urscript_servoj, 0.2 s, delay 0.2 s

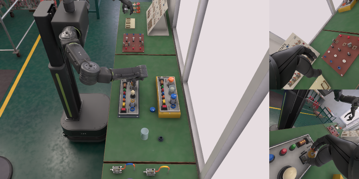R joints 92 65 -108 93 129 -73 -96, 440 -290 59, 0 0 -100, -37 93 0, 31, tips 12 18 105, 20 61 105, 5 61 106, -8 34 53, -18 33 48. L joints 126 102 -112 132 83 -69 17, 393 359 191, 0 0 -100, -97 26 0, 36, tips 13 -15 105, 20 -64 106, 6 -64 105, -9 -34 55, -18 -33 50. Torso joints 724. Base. Camera 448 -1297 1090, 0 68 -74, 100 0 1
servoj([1.6010, 1.1409, -1.8867, 1.6175, 2.2430, -1.2800, -1.6726]) # right
rq_move(158) # right
set_thumb([0.012, 0.018, 0.105]) # right
set_index([0.020, 0.061, 0.105]) # right
set_middle([0.005, 0.061, 0.106]) # right
set_ring([-0.008, 0.034, 0.053]) # right
set_little([-0.018, 0.033, 0.048]) # right
servoj([2.2062, 1.7876, -1.9596, 2.2953, 1.4509, -1.2085, 0.2890]) # left
rq_move(140) # left
set_thumb([0.013, -0.015, 0.105]) # left
set_index([0.020, -0.064, 0.106]) # left
set_middle([0.006, -0.064, 0.105]) # left
set_ring([-0.009, -0.034, 0.055]) # left
set_little([-0.018, -0.033, 0.050]) # left
set_torso([0.724])
set_base([0.000, 0.000, 0.0000])

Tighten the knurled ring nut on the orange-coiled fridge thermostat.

servoj([1.6003, 1.1406, -1.8859, 1.6152, 2.2432, -1.2812, -1.6737]) # right
rq_move(178) # right
set_thumb([0.012, 0.022, 0.105]) # right
set_index([0.020, 0.057, 0.105]) # right
set_middle([0.005, 0.057, 0.106]) # right
set_ring([-0.008, 0.034, 0.056]) # right
set_little([-0.018, 0.033, 0.050]) # right
servoj([2.2062, 1.7865, -1.9602, 2.2944, 1.4512, -1.2081, 0.2890]) # left
rq_move(139) # left
set_thumb([0.012, -0.014, 0.105]) # left
set_base([0.000, 0.000, 0.0002])
